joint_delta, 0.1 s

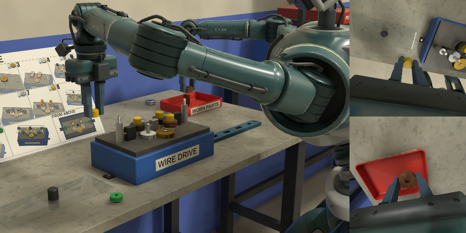R joints 101 66 -101 77 -85 89 -144, 496 -467 90, 2 1 -100, 43 90 1, 39. L joints 114 39 -103 84 108 -95 18, 511 215 193, -1 1 -100, -44 -90 0, 21. Torso joints 320. Base. Camera -4 1191 514, 30 -91 -29, -95 -31 0

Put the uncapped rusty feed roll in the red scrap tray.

R496501505502498501503487 L500500500500500500500488 B500500500
